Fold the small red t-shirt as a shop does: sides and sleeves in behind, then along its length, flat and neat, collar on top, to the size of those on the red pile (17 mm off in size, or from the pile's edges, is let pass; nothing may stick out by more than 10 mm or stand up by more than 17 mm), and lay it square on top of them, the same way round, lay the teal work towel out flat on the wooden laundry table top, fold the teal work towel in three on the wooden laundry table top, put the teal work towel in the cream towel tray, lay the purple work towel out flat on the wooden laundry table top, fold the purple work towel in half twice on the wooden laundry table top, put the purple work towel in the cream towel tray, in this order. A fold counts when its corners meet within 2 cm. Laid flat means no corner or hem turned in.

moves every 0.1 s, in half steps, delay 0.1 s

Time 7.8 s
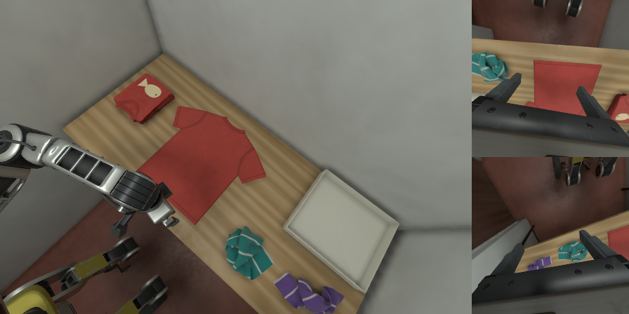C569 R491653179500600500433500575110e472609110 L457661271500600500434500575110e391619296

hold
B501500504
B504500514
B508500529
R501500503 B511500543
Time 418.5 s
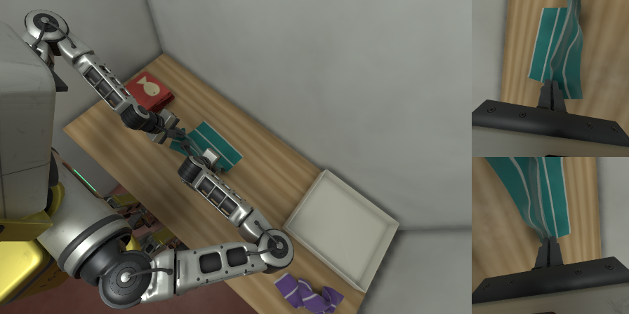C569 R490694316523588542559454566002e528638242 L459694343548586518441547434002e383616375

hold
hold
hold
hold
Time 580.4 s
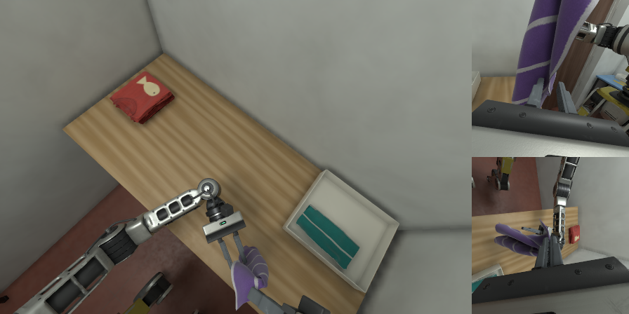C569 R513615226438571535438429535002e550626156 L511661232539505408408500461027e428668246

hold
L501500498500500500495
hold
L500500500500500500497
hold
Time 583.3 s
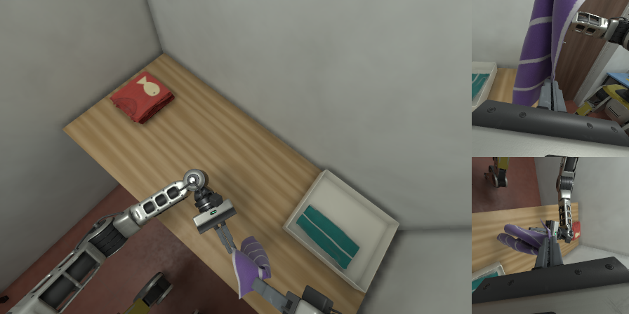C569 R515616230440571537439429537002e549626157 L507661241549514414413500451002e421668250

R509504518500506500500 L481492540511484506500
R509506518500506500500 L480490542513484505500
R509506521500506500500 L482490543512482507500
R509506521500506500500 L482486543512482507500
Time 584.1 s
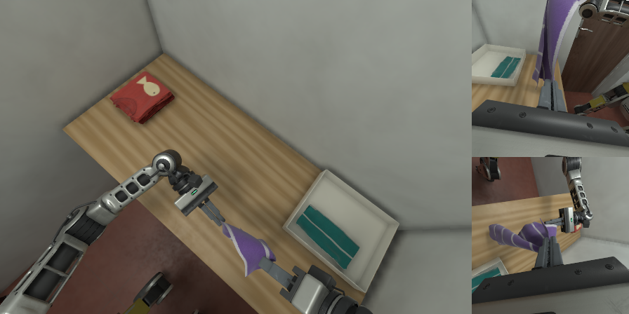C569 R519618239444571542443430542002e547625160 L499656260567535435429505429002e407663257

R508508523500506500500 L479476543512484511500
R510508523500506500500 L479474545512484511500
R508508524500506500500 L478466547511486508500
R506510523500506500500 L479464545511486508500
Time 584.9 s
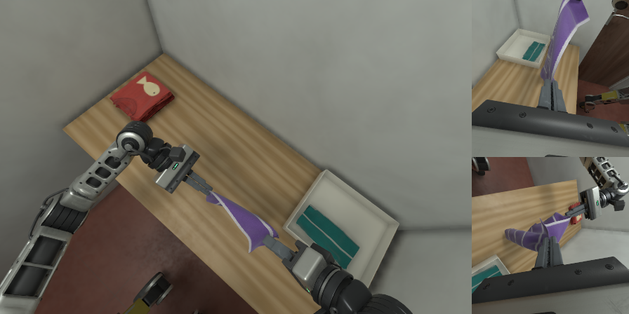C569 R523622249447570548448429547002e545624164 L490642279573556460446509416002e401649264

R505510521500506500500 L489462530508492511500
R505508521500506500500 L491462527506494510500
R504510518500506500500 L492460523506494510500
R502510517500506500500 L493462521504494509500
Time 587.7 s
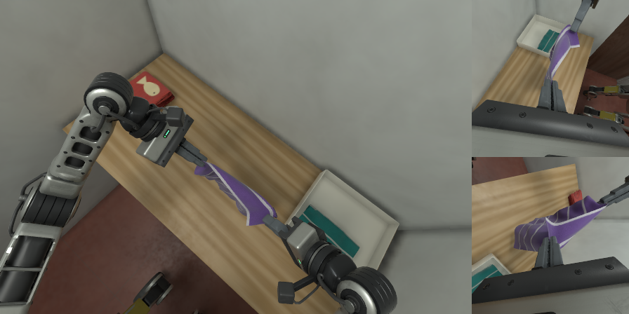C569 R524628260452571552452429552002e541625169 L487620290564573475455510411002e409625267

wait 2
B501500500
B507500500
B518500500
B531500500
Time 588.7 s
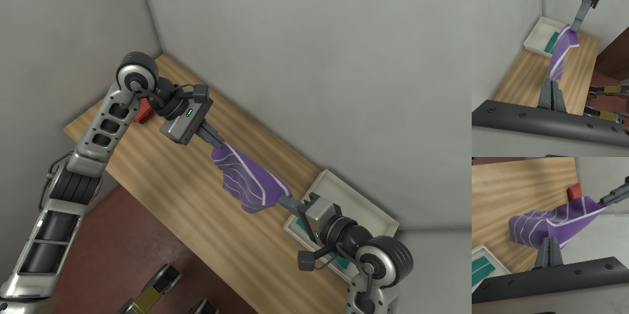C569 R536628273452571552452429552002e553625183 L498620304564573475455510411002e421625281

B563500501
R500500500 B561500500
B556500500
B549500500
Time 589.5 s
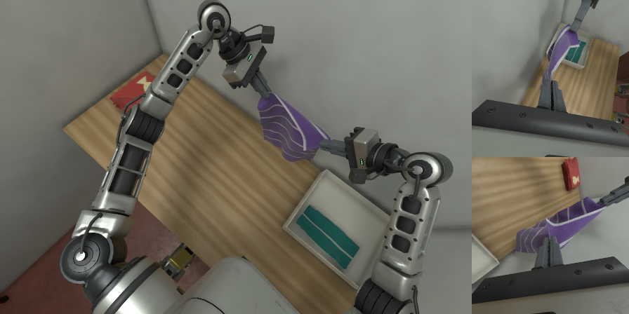C569 R565628309452571552452429552002e582625218 L527620339564573475455509411002e449625316

hold
hold
hold
hold
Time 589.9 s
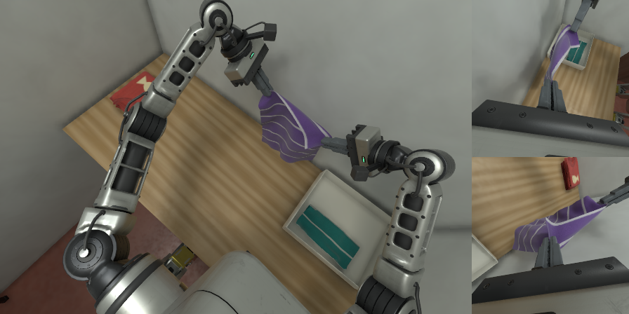C569 R565627309452571552452429552002e582625219 L528620340564573475455510411002e450625317

hold
hold
R500500500 L500500500
hold
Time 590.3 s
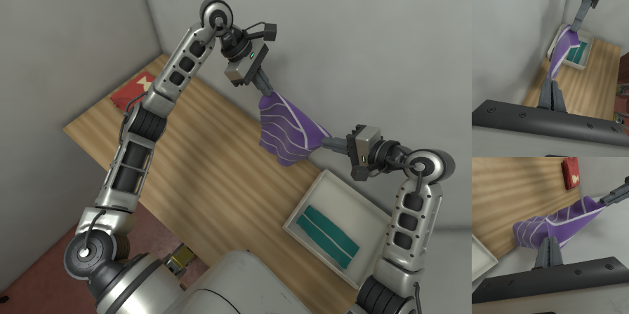C569 R565628310452571552452429552002e582625219 L528620340564573475455510411002e450625317

hold
hold
hold
hold
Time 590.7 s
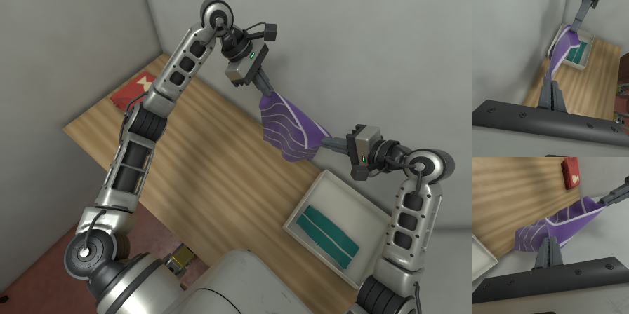C569 R565628310452571552452429552002e582625219 L528620340564573475455510411002e450625317

hold
hold
hold
hold
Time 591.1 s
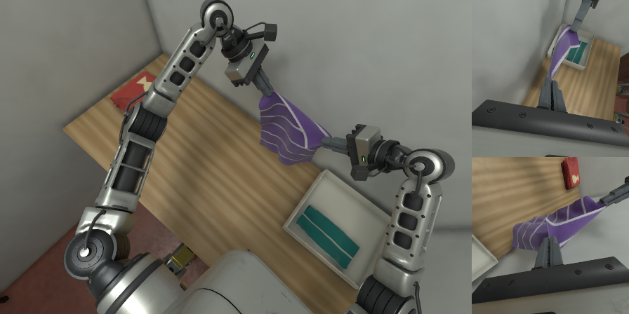C569 R565628310452571552452429552002e582625219 L528620340564573475455510411002e450625317

hold
hold
hold
hold
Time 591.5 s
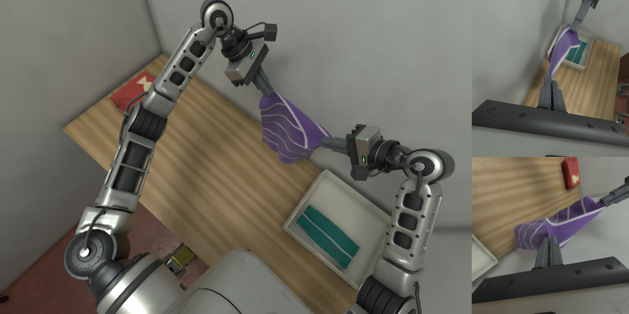C569 R565628310452571552452429552002e582625219 L528620340564573475455510411002e450625317

hold
hold
hold
hold
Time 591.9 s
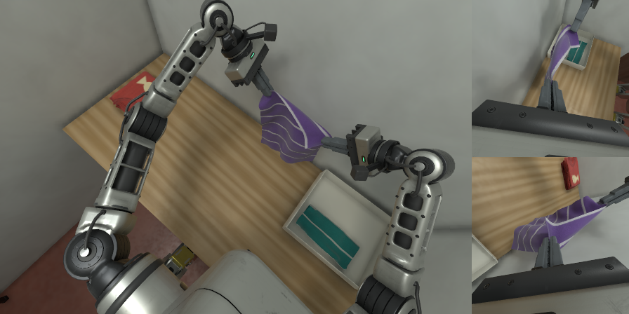C569 R565628310452571552452429552002e582625219 L528620340564573475455510411002e450625317

hold
hold
hold
hold
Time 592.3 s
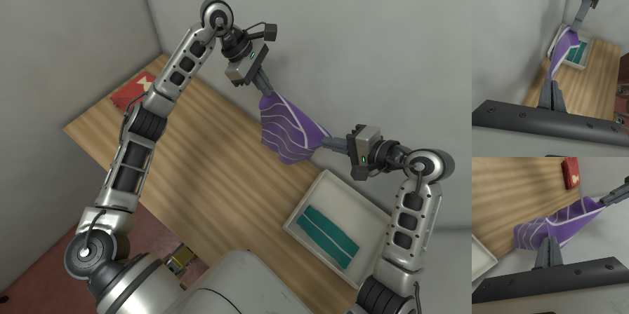C569 R565628310452571552452429552002e582625219 L528620340564573475455510411002e450625317

hold
hold
hold
hold
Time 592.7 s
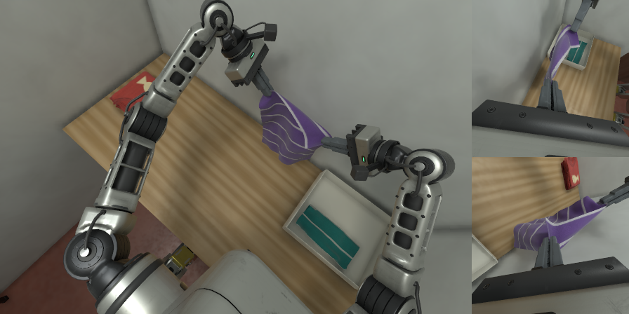C569 R565628310452571552452429552002e582625219 L528620340564573475455510411002e450625317

hold
hold
hold
hold
hold
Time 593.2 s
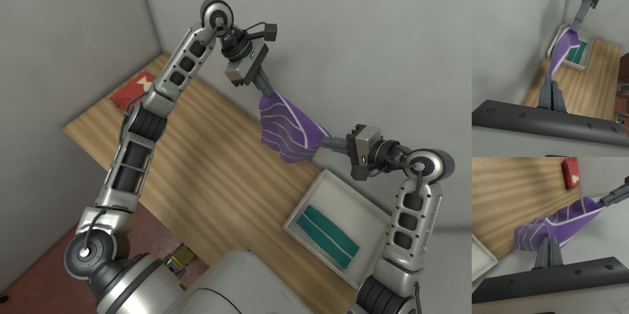C569 R565628310452571552452429552002e582625219 L528620340564573475455510411002e450625317

hold
hold
hold
hold
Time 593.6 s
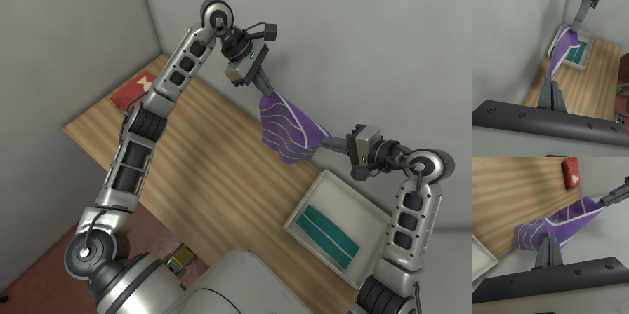C569 R565628310452571552452429552002e582625219 L528620340564573475455510411002e450625317

R504512502 L503510504507506499500
R506524505 L503522506513512500500
R506532505498500499500 L505530507517514502500
R504534505498498499500 L503532506518514500500
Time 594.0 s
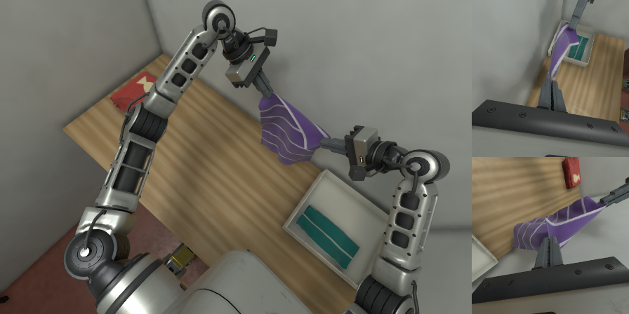C569 R566631311452571552452429552002e582626219 L529623341563574476450515415002e450626317

R504534502499498497500 L503534504517512502500
R502538501 L501534503516510504500
R499540497496498498500 L498536499513506505500
R497540494496498498500 L494540495512502507500
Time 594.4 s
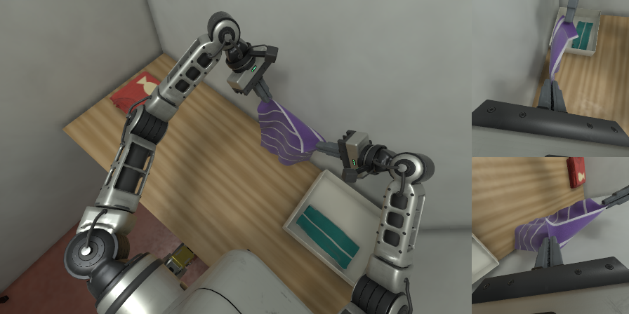C569 R566639311452572551450430552002e583630219 L529630342559578481442525422002e450628317

R491542491 L488542489512498507500
R488542485498498499500 L484542483512496507500
R485544481496498498500 L482544479511496506500
R484544478 L480544478511498506500
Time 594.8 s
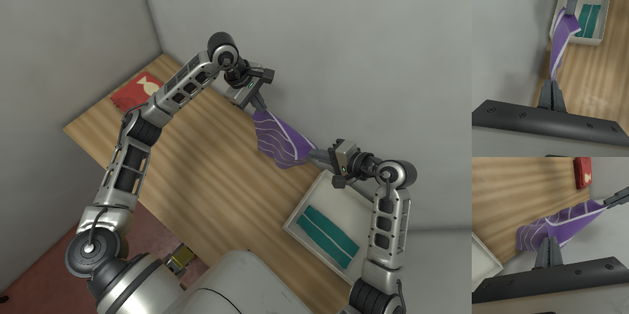C569 R564648308452573549449432552002e584635216 L527640339556582489442529424002e444634317

R481542476498498499500 L479544475509498505500
R480542474 L476542472510498503500
R477542470499498497500 L474542468510498503500
R474542468 L472542467507498504500
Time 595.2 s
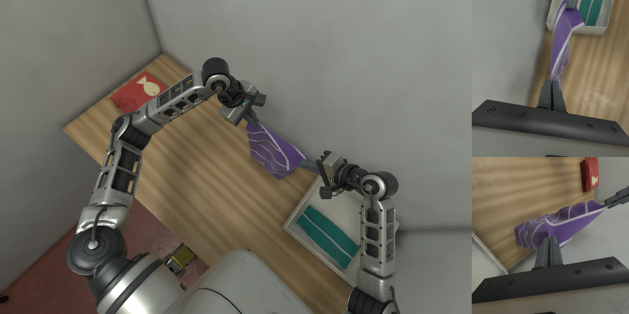C569 R560656304453574548448433553002e586642211 L523648334553584496443533425002e435640316

R472544467498498499500 L470544466504498505500
R472546467 L470544466504500505500
R475544466498498499500 L471544465503500504500
R475544466 L471546465502500505500
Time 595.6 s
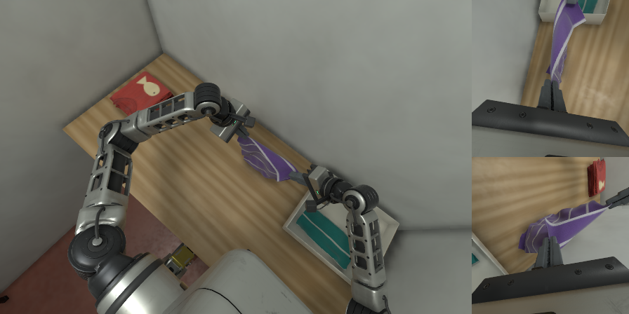C569 R554667296453575546446434552002e587649204 L516659325551586501443535426002e426644314

R473546465498500499500 L471546465502500505500
R471546465498500499500 L469546464500498504500
R471546465498498499500 L469546464500498504500
R470544466 L468546465499500506500
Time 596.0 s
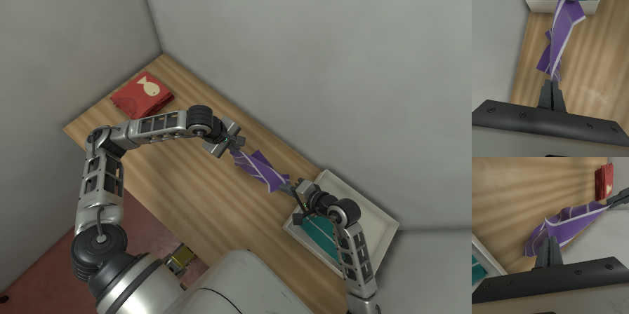C569 R548677289453576546445435553002e588655197 L509669317548588502442533425002e417647311

R473546465 L469546464499500506500
R473544465498500499500 L469546464
R475544466 L471544465498498504500
R474544468498498499500 L470544466498500504500
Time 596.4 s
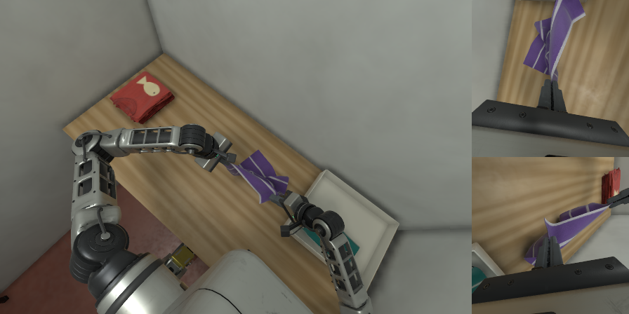C569 R542687281454576545445435553002e588660190 L503679310545589502442531425002e409648308

R474542468 L472544467498500504500
R474542468498498499500 L472542467497500505500
R476540469 L472540467497500505500
R477538470499500497500 L474540468498500504500
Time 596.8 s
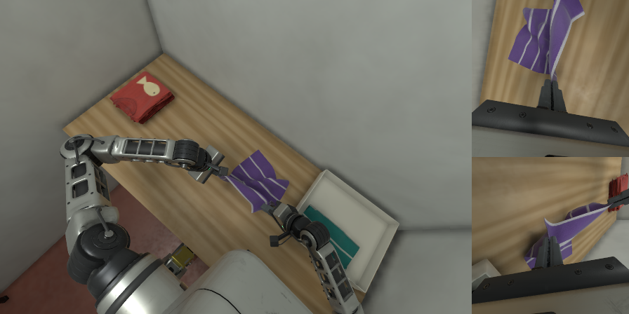C569 R536695275453577544444436552002e586664184 L497687303542591501441528424002e403648304

R476536472 L474538468498500504500
R478534473498498499500 L474536468497500505500
R480530474 L475534471497500505500
R481528476 L476532472498500504500
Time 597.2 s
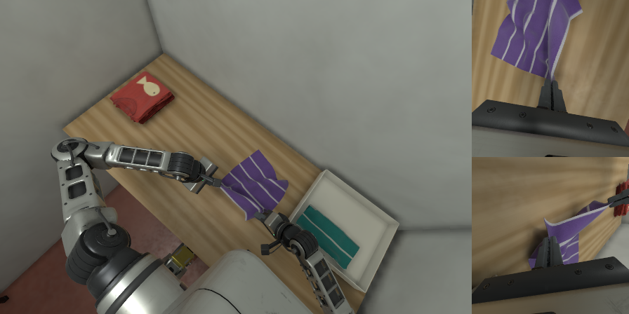C569 R531704268454578543443437552002e585667179 L491697295539592499440525424002e398648302

R481524476498500499500 L476530472498500504500
R483522477 L477528474497500505500
R482522479498498499500 L479526475
R483518480 L481522476496500503500
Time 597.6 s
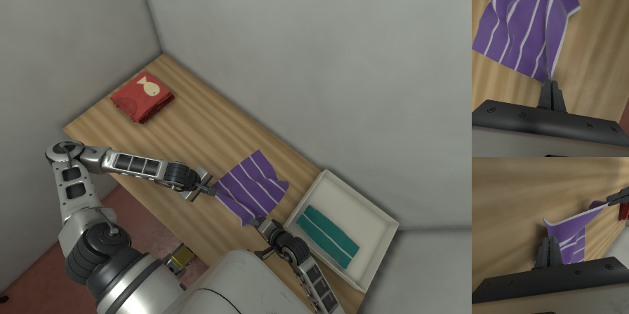C569 R527709263454578542442438553002e584669176 L486703289536593498439522423002e395648299

R485516481 L482520479496500503500
R488516485499500497500 L483520480498502504500
R488514485 L485518481498502504500
R489510487498498499500 L487514486498500504500
